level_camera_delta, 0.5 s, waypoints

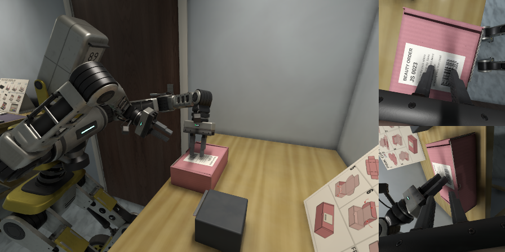R -87 284 674, 85 47 -23, -43 88 20, 26. L 27 342 640, -10 95 -29, -91 3 41, 30. Base. Camera 436, 0 34 94, 100 1 0

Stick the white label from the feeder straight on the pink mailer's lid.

R500500500 L500514500500500500500
